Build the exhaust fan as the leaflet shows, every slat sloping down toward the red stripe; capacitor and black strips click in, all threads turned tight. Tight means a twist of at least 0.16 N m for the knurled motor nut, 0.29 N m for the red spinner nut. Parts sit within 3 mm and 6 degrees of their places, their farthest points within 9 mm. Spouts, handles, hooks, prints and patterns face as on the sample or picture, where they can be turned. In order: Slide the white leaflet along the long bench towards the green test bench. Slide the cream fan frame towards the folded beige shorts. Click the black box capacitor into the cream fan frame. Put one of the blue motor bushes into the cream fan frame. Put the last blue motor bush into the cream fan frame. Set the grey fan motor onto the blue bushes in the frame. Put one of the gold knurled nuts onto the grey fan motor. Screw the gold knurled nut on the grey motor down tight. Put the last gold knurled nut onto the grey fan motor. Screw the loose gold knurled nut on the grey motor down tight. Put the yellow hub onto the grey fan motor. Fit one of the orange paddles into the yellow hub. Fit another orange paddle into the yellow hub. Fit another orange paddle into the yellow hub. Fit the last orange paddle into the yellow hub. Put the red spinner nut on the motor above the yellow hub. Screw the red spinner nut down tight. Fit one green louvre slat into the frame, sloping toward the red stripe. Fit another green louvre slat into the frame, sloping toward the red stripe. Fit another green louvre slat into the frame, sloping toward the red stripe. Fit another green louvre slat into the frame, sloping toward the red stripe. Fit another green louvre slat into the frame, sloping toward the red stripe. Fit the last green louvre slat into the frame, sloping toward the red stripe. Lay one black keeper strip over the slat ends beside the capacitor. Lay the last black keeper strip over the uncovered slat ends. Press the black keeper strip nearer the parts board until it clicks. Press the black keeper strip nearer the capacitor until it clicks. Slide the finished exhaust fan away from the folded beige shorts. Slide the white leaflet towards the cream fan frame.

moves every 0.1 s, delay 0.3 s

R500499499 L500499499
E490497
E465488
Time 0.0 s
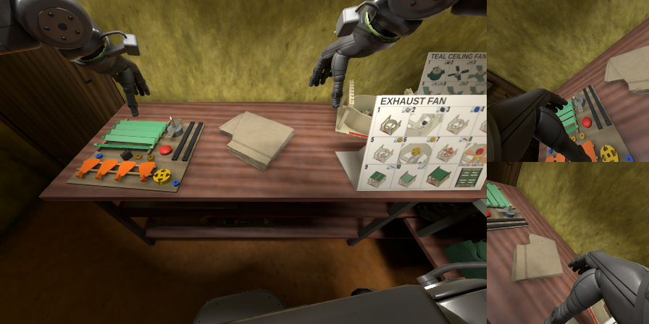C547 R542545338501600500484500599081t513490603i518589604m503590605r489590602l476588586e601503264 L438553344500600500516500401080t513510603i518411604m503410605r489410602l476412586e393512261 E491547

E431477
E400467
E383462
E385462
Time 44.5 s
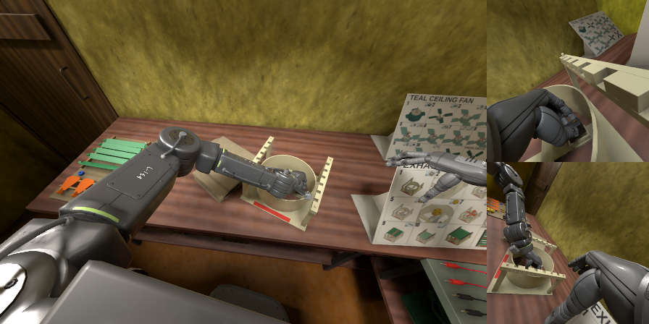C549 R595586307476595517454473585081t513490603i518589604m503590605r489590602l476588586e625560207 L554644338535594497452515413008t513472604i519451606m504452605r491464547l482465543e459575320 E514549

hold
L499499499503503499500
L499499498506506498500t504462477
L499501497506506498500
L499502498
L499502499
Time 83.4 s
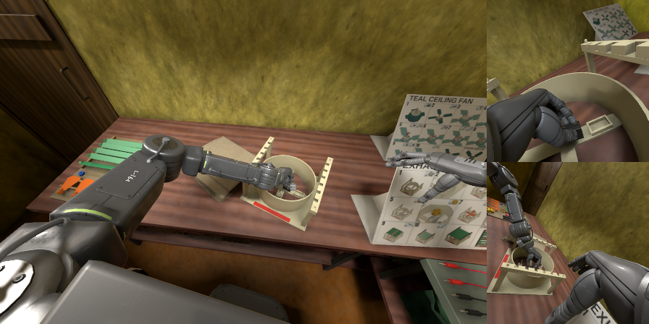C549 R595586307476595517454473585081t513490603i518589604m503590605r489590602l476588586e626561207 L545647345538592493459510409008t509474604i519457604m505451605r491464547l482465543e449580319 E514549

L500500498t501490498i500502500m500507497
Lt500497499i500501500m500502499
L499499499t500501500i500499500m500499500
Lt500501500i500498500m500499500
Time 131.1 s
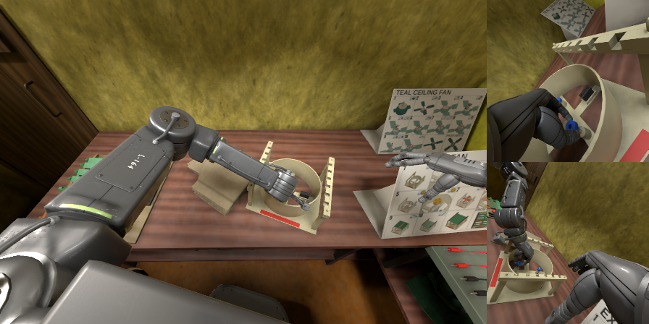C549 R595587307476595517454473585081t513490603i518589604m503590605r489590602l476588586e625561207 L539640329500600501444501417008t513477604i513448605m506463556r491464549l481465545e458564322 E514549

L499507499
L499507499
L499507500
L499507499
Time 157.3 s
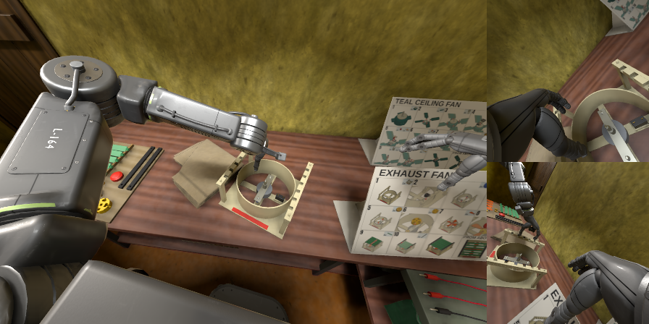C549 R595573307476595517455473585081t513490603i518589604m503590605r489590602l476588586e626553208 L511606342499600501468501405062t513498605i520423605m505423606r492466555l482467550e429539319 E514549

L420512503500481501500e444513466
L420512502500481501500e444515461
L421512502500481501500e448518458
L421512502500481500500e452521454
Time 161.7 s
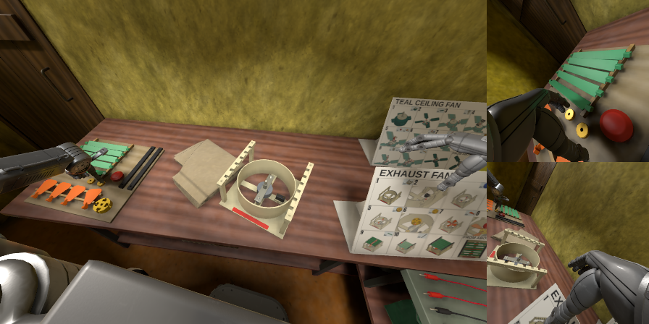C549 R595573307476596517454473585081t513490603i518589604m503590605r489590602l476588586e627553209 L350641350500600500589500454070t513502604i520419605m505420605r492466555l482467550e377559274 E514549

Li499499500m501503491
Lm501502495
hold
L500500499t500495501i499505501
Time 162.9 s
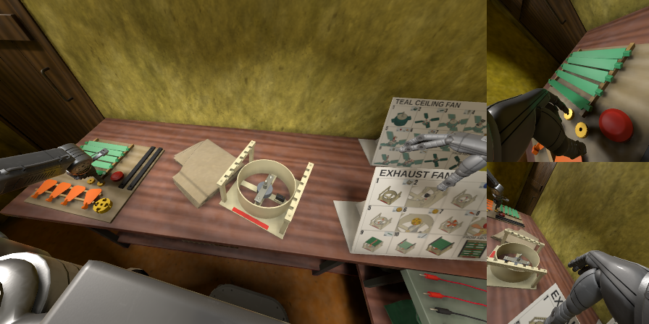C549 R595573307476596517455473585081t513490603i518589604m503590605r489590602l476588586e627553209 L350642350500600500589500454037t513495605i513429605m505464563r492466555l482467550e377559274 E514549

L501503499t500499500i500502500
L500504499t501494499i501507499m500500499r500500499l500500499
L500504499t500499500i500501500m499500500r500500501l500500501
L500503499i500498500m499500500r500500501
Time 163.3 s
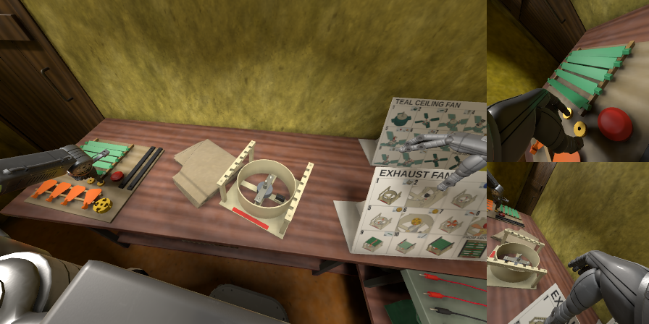C549 R595573307476596517455473585081t513490603i518589604m503590605r489590602l476588586e627553209 L350643350500600500589500454025t513488605i513435605m505464563r492466555l482467550e377559275 E514549

L500503499m500500501
L500503499
L500503499l500500499
L501503500
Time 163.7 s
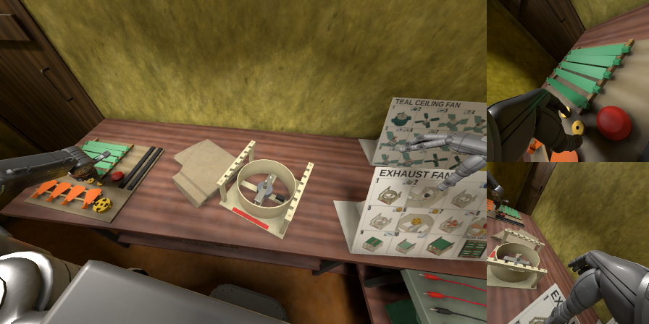C549 R595573307476596517455473585081t513490603i518589604m503590605r489590602l476588586e627553209 L350645350500600500589500454021t513484604i513439605m505464562r492466555l482467550e378559276 E514549

L501503500
L501504499
L500506499
L500508499
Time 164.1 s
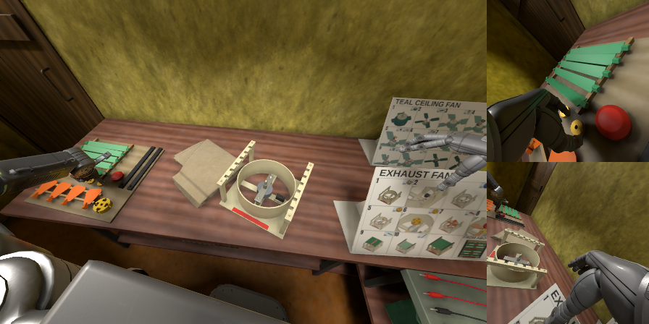C549 R595573307476596517455473585081t513490603i518589604m503590605r489590602l476588586e627553209 L350646350500600500589500454023t513486605i513436605m505464563r492466556l482467550e378560277 E514549

L500511499
L500510499t500494500i500504500
L500507499
Lt500495500i500504500
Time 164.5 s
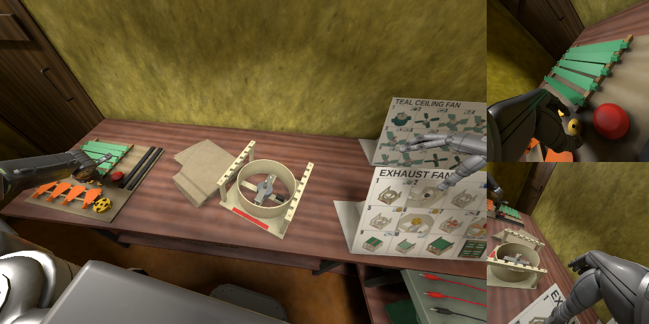C549 R595573307476596517455473585081t513490603i518589604m503590605r489590602l476588586e627553209 L350648350500600500589500454023t513486605i513436605m505464563r492466556l482467550e379560278 E514549

Lt500495500i500504500
Lt500495500i500504500
Lt500495500i500504500
Lt499500500i500502500
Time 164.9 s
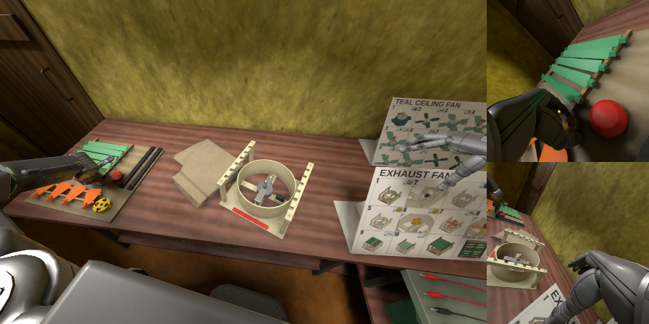C549 R595573307476596517455473585081t513490603i518589604m503590605r489590602l476588586e627553209 L350651350500600500589500454016t513480605i513440605m505464563r492466556l482467550e379561280 E514549

Lt500496499i500504499m500500499r500500499
Lt501491497i501508498m500500497r500500498l501500498
Lt501488496i501511497r500500497
Lm500500497l501500498
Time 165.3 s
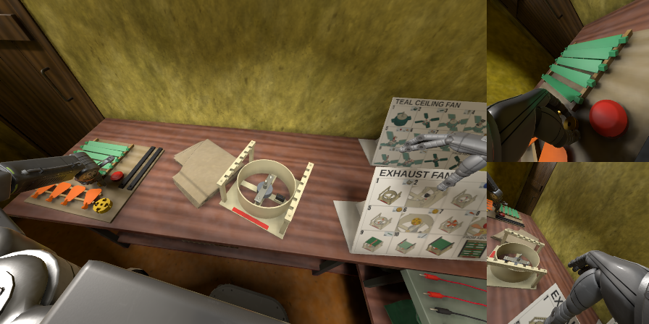C549 R595573307476595517455473585081t513490603i518589604m503590605r489590602l476588586e627553209 L350651350500600500589500454011t513477605i513442605m505464563r492466556l482467550e379561280 E514549

Rt515507502i501506498m500503500 Lt501489497i501512497m500500497r500500498l500500498
Rt540533497i502517491m500513497r499506498l499501499 Lr500500498
Rt549558483i503524485m500527490r498518492l497505497 Lm500500497r500500498l500500498
Rt530574466i504525480m500527488r497522488l493510492
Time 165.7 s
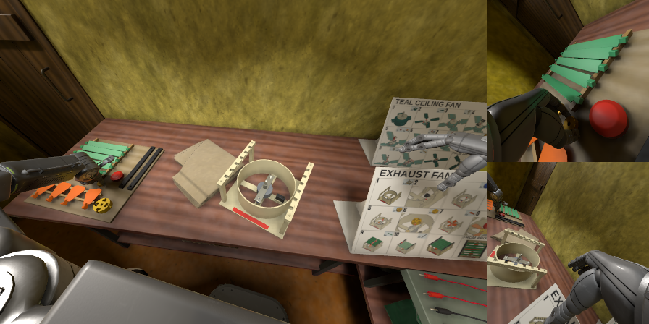C549 R595573307476596517455473585081t513490603i518589604m503590605r489590602l476588586e627553209 L350651350500600500589500454009t513475604i513443605m505463560r492466553l482467548e379561280 E514549

Rt498566463m500522486r497522484l492513489 Lm500500497r500500498l501499498
Rt483541476m500512490l493512487
Rt486517491i500503497r499505495l497504495 Lm500500498r500500498l500499498
Rt492503500i497494506m500495504r500499501l499502498
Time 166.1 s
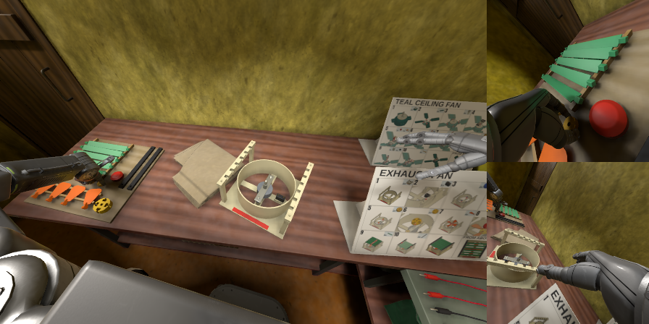C549 R595573307476596517455473585057t567544588i521612591m503615597r488607595l473592583e627553209 L350651350500600500589500454009t513476604i512443605m505463556r492466551l482467546e379561280 E514549

Rt495490507i492468520m500464517r500481513l500494505
Rt490478510i493440522m500425505r503439512l504466513 Lt500489497m500499499r500499499l500499499
Rt481467506i496439512m502423472r505421481l511439497
Rt474465496i500455500m503452459r505441458l512444472
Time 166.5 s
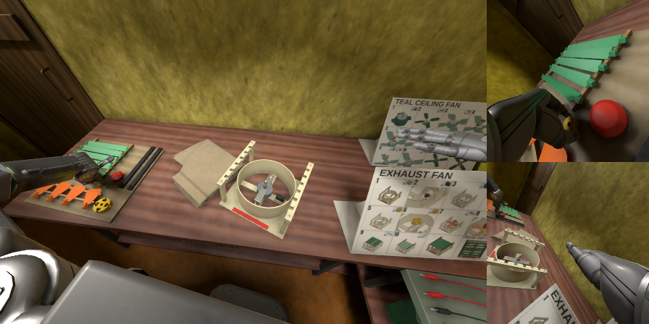C549 R595573307476596517455473585024t551584565i521617586m503625589r486618585l468600576e627553209 L350651350500600500589500454009t513476604i512443605m505463554r492466549l482466543e379561280 E514549

Rt480474495m502485470r503478462l503470464
Rt488485497i500491498r501497483l504493477 Lr499499499
Rt496496498i500496499r500500494
R499500499t498498499i500499500l501500496 L500498499
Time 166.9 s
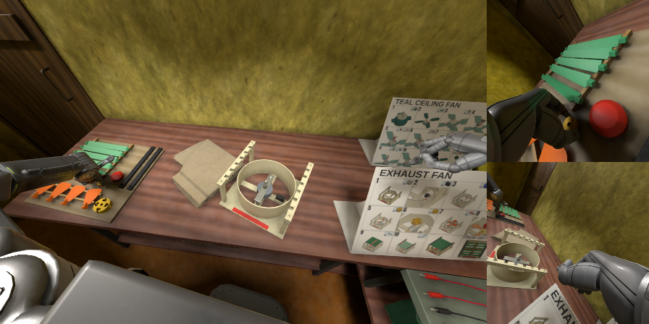C549 R595573307476596517455473585000t530553573i514550607m505539574r491536574l477539574e627553209 L350651350500600500589500454010t512476604i512443605m505462553r492465548l482465543e379561280 E514549

R494504501501501500500i500498499l501500498 L501492499
R486510503501502499500t499499499 L503486499
R472519508502505498500 L509482499500502500500
R462525512503507498500i500501501 L515482499500503500500
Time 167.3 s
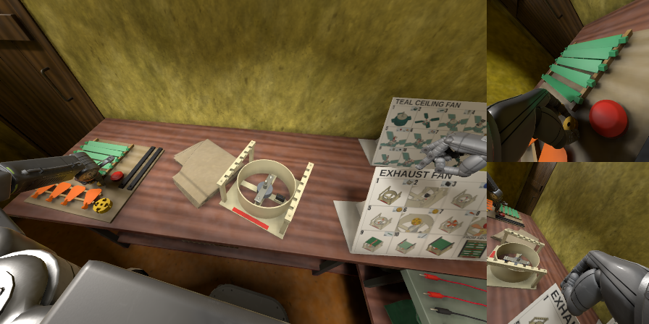C549 R595573307476596517455473585000t519538569i514542605m505537563r491534556l481532551e627553209 L350651350500600500589500454010t512476604i512443605m505462553r491465547l482465543e379561280 E514549

R458527513503507498500 L522485499500505500500
R460526511503506499500 L525488499500506500500
R464524510503505499500e487444532 L528490500500507500500
R465524509503505499500e489460536 L531490500500507500500
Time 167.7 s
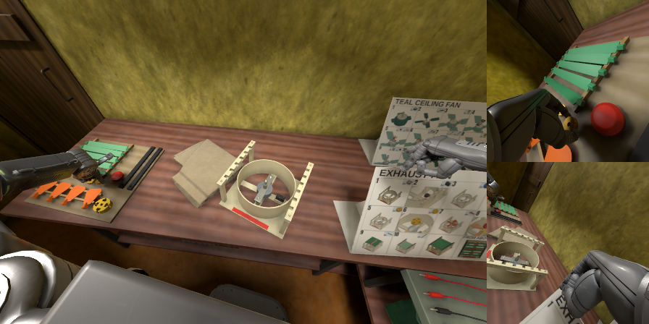C549 R588578310479596520458473587000t518537568i515539604m505537563r491534555l481532550e626547210 L352646351500600500588500452010t512476604i512443605m505462553r491465547l482465543e378560276 E514549

R462526509503504499500e498493537 L537488499500508500500
R459526510503505499500e504518539 L544487499500510500500
R458528512504506499500e504528545 L551484499500512500500
R455531516504508498500e497524558 L561482500500514500500
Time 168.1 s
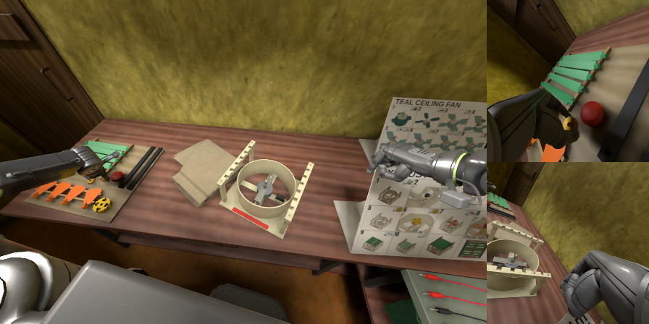C549 R577587314483596524464471589000t518537568i515540605m505537563r491534555l481532550e624530219 L361643351500600500584500446010t512476604i512443605m505462553r491465547l482465543e377559273 E514549

R451534518505509498500e488518570 L568480500500515499500
R452534517505508499500e482513571 L573479500500517499500
R458532514505507500500e477509565 L575478500500517499500
R469528509504505500500e476504553 L576478500500518500500
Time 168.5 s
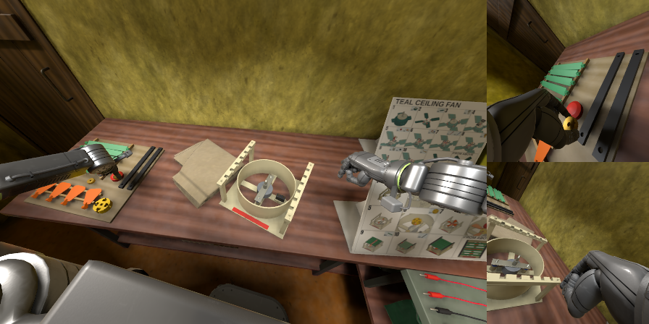C549 R565595317486596526467471590000t518537568i515540605m505537563r491534555l481532550e624535233 L374639351499600500578501438010t512476604i512443605m505462553r491465547l482465543e376558271 E514549

R479526505503503500500e476499543 L577477499499518500500
R489525502e479496533 L577476499500518500500
R495525500e481495527 L577477499499518499500
R498524499e481495524 L577478499500517499500
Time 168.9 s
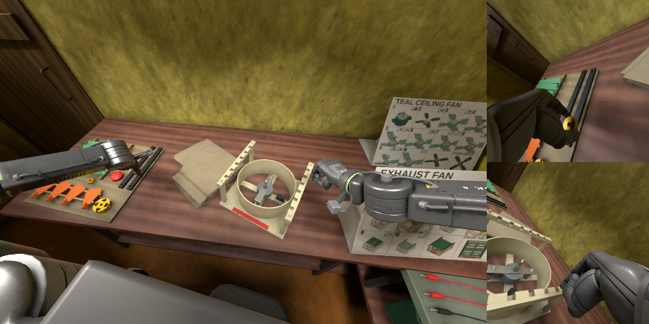C549 R550607323491595531475468591000t518537568i515540605m505537563r491534555l481532550e618538255 L400631351499600500564501423010t512476604i512443605m505462553r491465547l482465543e377558273 E514549

R500521499e483495520 L577478500500517499500
R501515499e487496515 L577477500500517499500
R501509498e492498509 L577478499500518500500e530495542
Re494498506 L577477499499518500500e535490542
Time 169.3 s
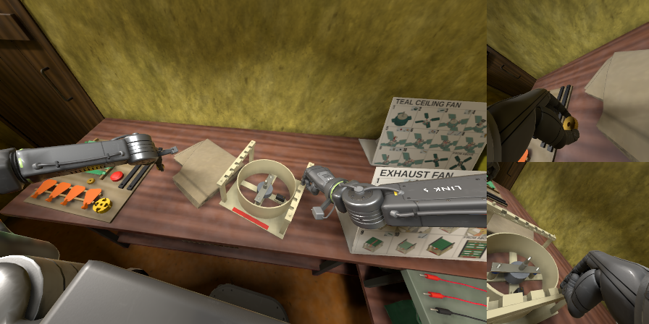C549 R546616324491594533476466591000t518537568i515540605m505537563r491534555l481532550e611536264 L425624351499600500547500412010t512476604i512443605m505462553r491465547l482465543e381556283 E514549

L577478499500518500500e542479544
Ri499500500 L577478500500518499500e549467543
L576477500500517499500e552464539
Ri500499500 L575477500500517500500e553468534
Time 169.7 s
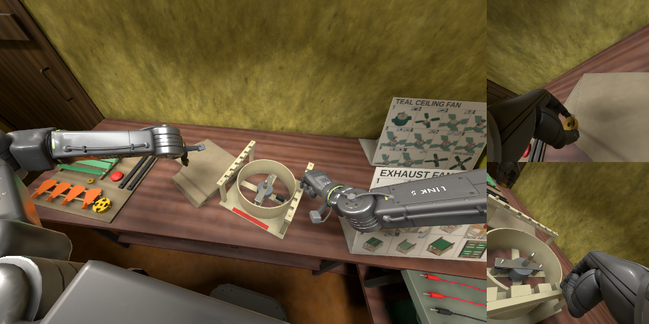C549 R546619324491594533476466591000t518537568i515541605m505537563r491534555l481532550e608535268 L450617351499600500529501404010t512475604i512443605m505462553r491465547l482465543e390554296 E514549

R501502499i500498499 L575477499500517500500e557468529
L575477499500518500500e558471524
Ri500499500 L576477500500518499500e557477520
Ri500501500 L576478500500518499500e556485517
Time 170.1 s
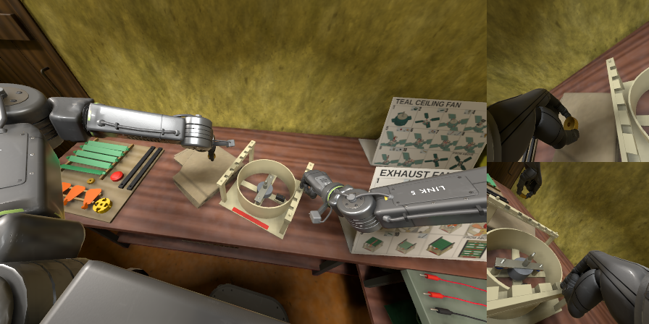C549 R546619324491594533476466591000t518537568i514541605m505537563r491534555l481532550e607534269 L475610352500600500510500401010t512475604i512443605m505462553r491465547l482465543e406544310 E514549

L576482499500519499500e557493515
L576493499500521500500e555500513
L570509499500523499500e551517513
L555532500501523499500e539531512
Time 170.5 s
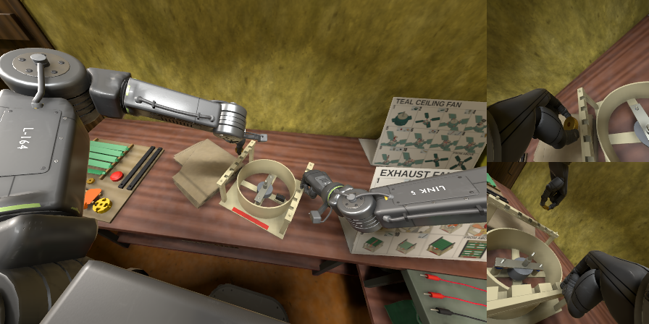C549 R546619324491594533476466591000t518537568i514540605m505537563r491534555l481532550e607534268 L499603352500600500490500400010t512475604i512443605m505462553r491465547l482465543e425535317 E514549

L537553500501523499500e525540510
L518566500501520499500e512542507
L507568500500518499500e507542505
L500562499500514499500e502538503
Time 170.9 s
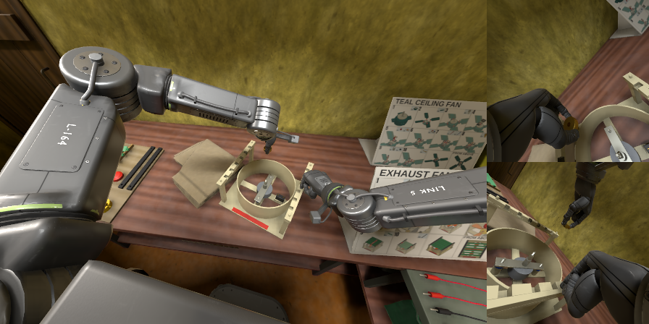C549 R546619324491594533476466591000t518537568i515540605m505537563r491534555l481532550e607534269 L522604352499600500467499406010t512475604i512443605m505462553r491465547l482465543e442538321 E514549

L498552499500510499500e501533501
Ri499501501e500502501 L497540499500506499500e501526500
L498527499
R500502499 L498515500
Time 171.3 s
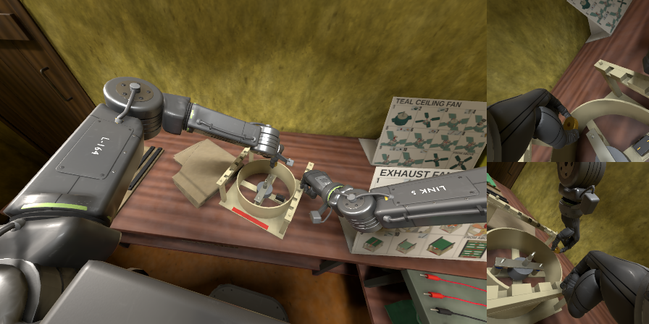C549 R546619324491594533476466591000t518537568i515540605m505537563r491534555l481532550e607534268 L527622352499600500449500414010t512475604i512443605m505462553r491465547l482465543e446550323 E514549

Ri500499499 L499507500
hold
Ri500498500 L499500500501500500500
hold
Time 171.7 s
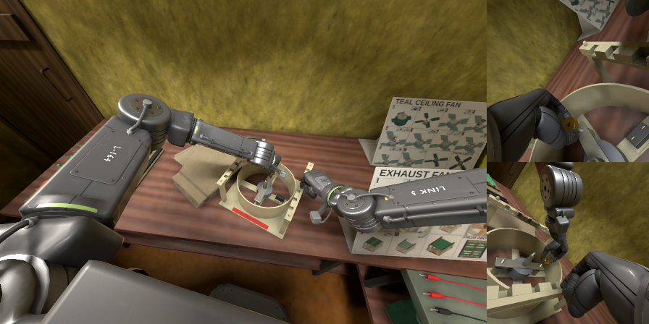C549 R546619324491594533476466591000t518537568i514542605m505537563r491534555l481532550e607534268 L527636352500600500443500418010t512475604i512443605m505462553r491465547l482465543e446557323 E514549

Ri500498500
Ri500499500
R500504500i500498499
R500505500i500498499
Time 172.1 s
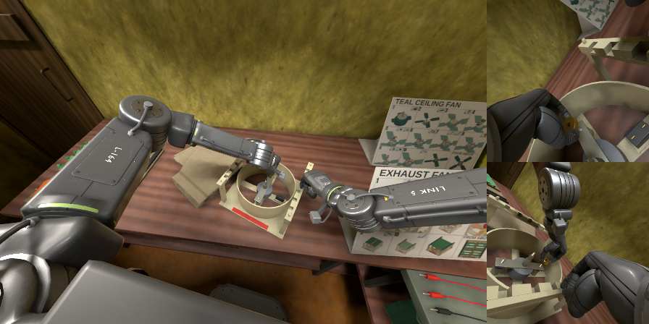C549 R546619324491594533476466591000t518537568i514541605m505537563r491534555l481532550e607535268 L527636352500600500443500418010t512475604i512443605m505462553r491465547l482465543e446558323 E514549

R500506499
Ri500499500
Ri500499500
Ri500498499
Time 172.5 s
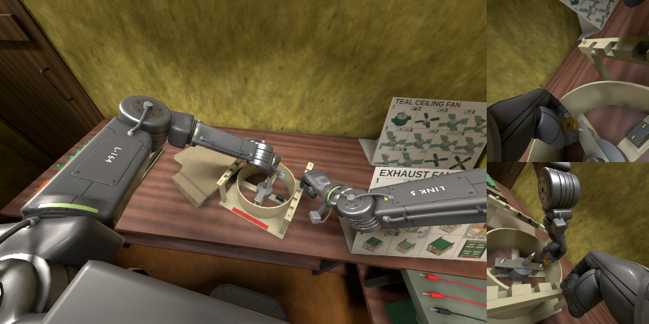C549 R546619324491594533476465591000t518537568i514541605m505537563r491534555l481532550e607535269 L527636352500600501443501418010t512475604i512443605m505462553r491465547l482465543e446558323 E514549

Ri500496499
Lt501490498i502512497r500499500
Ri500497499e495501505 L500500499501500501500
R500507500i501496499 L501503498505500503500
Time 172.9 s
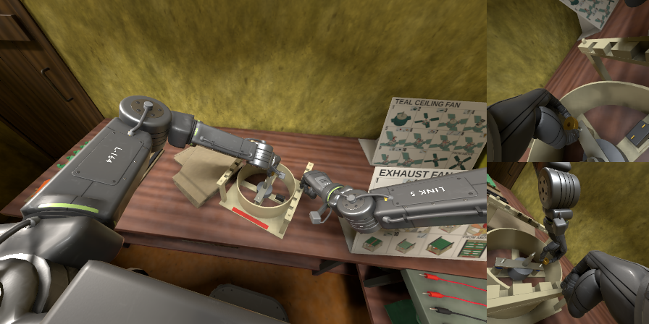C549 R546619324491594534476465590000t518537568i514542605m505537563r491534555l481532550e607535269 L527636352500600501443501418010t512475604i512443605m505462553r491465547l482465543e446558324 E514549

R500508500 L502504496508500504500
L502504497507501503500
Ri500497499 L502502498
L500501500502500501500
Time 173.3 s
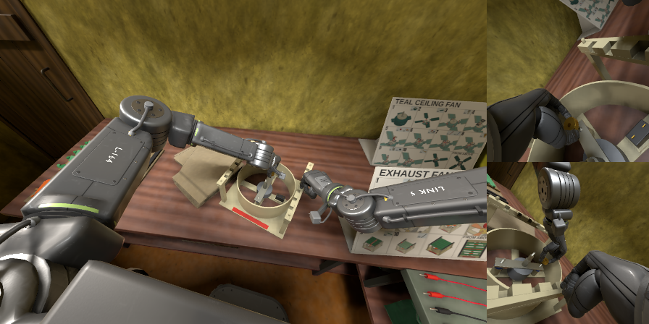C549 R546619324491594534476465590000t518537568i514541605m505537563r491534555l481532550e607534269 L527636352500600501443501418010t512476605i513444605m505462553r491464547l482465543e447558324 E514549

hold
hold
hold
hold
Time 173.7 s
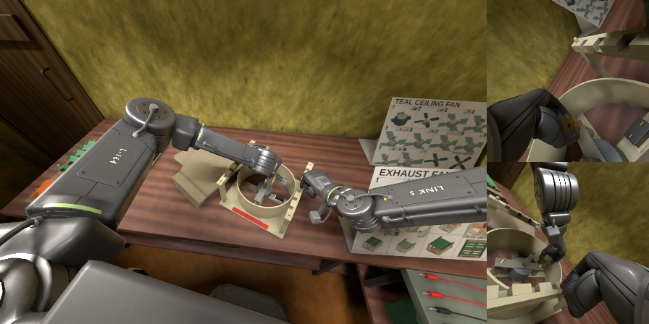C549 R546619324491594534476465590000t518537568i514540605m505537563r491534555l481532550e607534270 L527638351496600508442505418010t512476605i513444605m505462553r491464547l482465543e448559324 E514549

hold
hold
hold
L499500500
hold
hold
Lt502488497
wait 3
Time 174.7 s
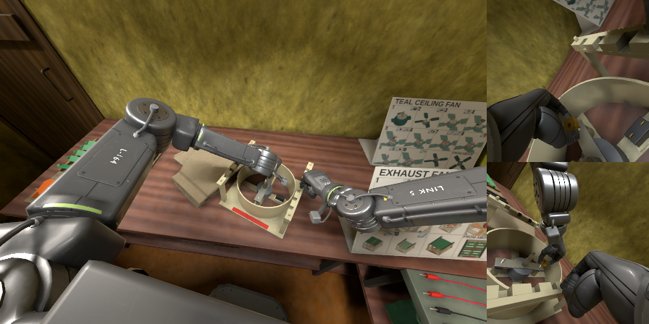C549 R546619324491594534476465590000t518537568i514540605m505537563r491534555l481532550e607534269 L527638352496600509443505418010t512476605i513444605m505462553r491464547l482465543e448559324 E514549

L500499501499500501500
L500500501499500502500
L501502501
L500505500
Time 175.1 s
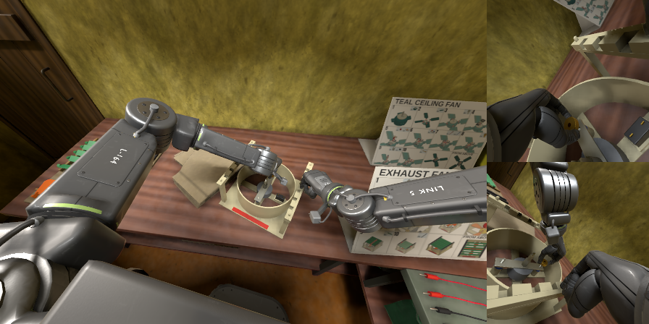C549 R546619324491594534476465590000t518537568i514540605m505537563r491534555l481532550e607534269 L527638352496600508443505418010t513476605i513444605m505462553r491464547l482465543e448559324 E514549

Ri500498499 L500506500
L500507500
Ri500497499 L500507500
hold
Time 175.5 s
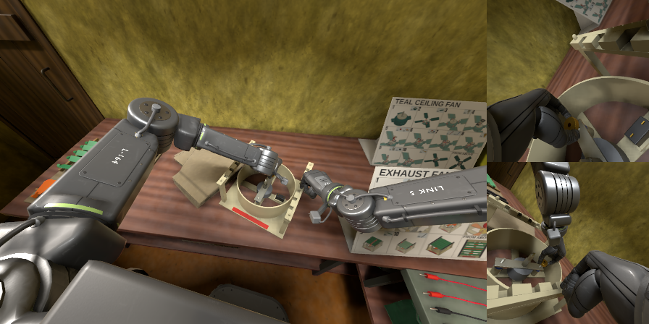C549 R546619324491594534476465590000t518537568i514540605m505537563r491534555l481532550e606534269 L527639352494600508443503418010t513476605i513444605m505462553r491464547l482465543e449559324 E514549

hold
Ri500499499
hold
Ri500498499
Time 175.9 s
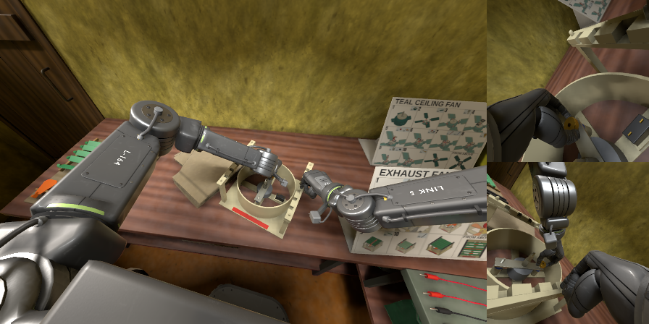C549 R546619325491594534476465590000t518537568i514540605m505537563r491534555l481532550e607534270 L527640352494600508443503418010t513476605i513444605m505462553r491464547l482465543e450561324 E514549

Re496502505 L500500500
hold
hold
hold
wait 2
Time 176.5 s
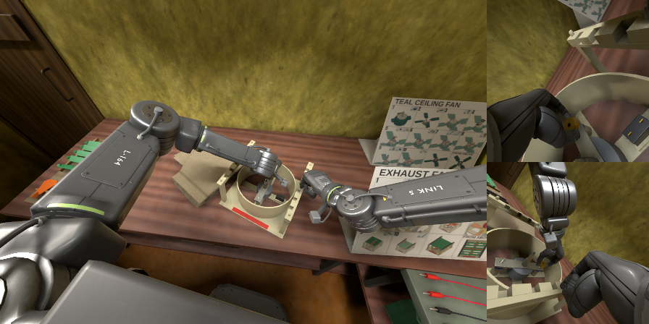C549 R546619325491594534476465590000t518537568i514540604m505537563r491534555l481532550e606534270 L527640352494600508443503418010t513476605i513444605m505462553r491464547l482465543e450561324 E514549

L499500499500518500500
L499500499500537500500
Ri500499499 L498501498499552501500
Ri500499499 L498502496499555500500
L499501496499545499500
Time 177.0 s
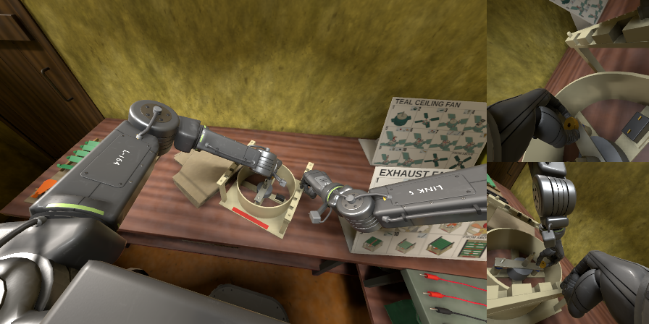C549 R546619325491594534476465590000t518537568i514540604m505537563r491534555l481532550e606534270 L527640352495600508436503423010t513476605i513444605m505462553r491464547l482465543e449561324 E514549

Ri500500499 L500499502502530498500e531466497
L500498504502519499500t506490498e504494499
Ri500501500e498505504 L500499502501514499500e480524502
Ri500501500 L499500499500514500500
